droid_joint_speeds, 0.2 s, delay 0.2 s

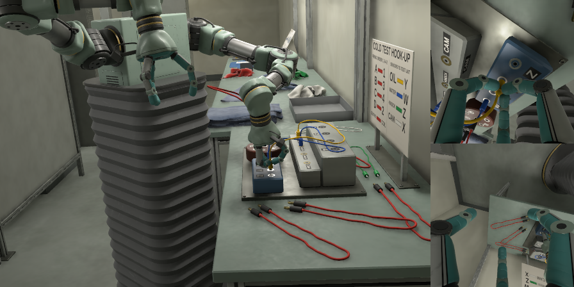R joints 127 54 -113 116 128 -99 -22, 476 -292 365, 26 -4 -97, -32 94 -13, 100, tips 0 -58 147, 50 29 147, -50 29 146. L joints 73 14 -93 89 114 -121 -143, 475 79 81, -4 26 -96, 16 -95 -27, 8, tips 0 8 129, 13 -6 132, -13 -3 131. Torso joints 454. Base. Camera 1284 -949 561, -68 67 -29, 72 69 -8

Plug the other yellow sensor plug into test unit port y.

[0.00, 0.01, 0.00, 0.01, 0.00, 0.00, 0.00, 0.29, 0.000, 0.000, 0.000, 0.000, 0.000, 0.000, 0.000, 0.000, 0.000, -0.19, 0.27, 0.30, 0.26, -0.22, 0.20, -0.21, 0.90, 0.000, 0.013, 0.004, 0.015, -0.007, 0.000, -0.014, -0.008, 0.002, 0.001, 0.000, 0.000, 0.00]
